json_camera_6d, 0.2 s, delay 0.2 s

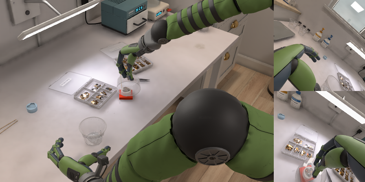R -31 -60 1215, -9 77 63, -80 -43 42, 11, tips 15 28 146, 23 53 144, 6 54 143. L -152 159 916, 9 -32 94, 99 10 -6, 118, tips 15 27 141, 23 -110 144, 6 -111 144. Camera 1585, 4 -78 -63
{"right": {"position": [-0.031, -0.060, 1.215], "rotation": [-0.594, 0.470, -0.653, -0.800, -0.434, 0.415], "gripper": 0.011, "thumb": [0.015, 0.028, 0.146], "index": [0.023, 0.053, 0.144], "middle": [0.006, 0.054, 0.143]}, "left": {"position": [-0.152, 0.159, 0.916], "rotation": [0.080, -0.943, -0.322, 0.993, 0.104, -0.059], "gripper": 0.118, "thumb": [0.015, 0.027, 0.141], "index": [0.023, -0.110, 0.144], "middle": [0.006, -0.111, 0.144]}}

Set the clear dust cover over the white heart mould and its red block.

{"right": {"position": [-0.031, -0.044, 1.230], "rotation": [-0.593, 0.464, -0.659, -0.797, -0.454, 0.398], "gripper": 0.000, "thumb": [0.015, 0.039, 0.146], "index": [0.022, 0.049, 0.143], "middle": [0.005, 0.047, 0.140]}, "left": {"position": [-0.152, 0.159, 0.916], "rotation": [0.080, -0.944, -0.321, 0.993, 0.104, -0.059], "gripper": 0.118, "thumb": [0.015, 0.027, 0.141], "index": [0.023, -0.110, 0.144], "middle": [0.006, -0.111, 0.144]}}
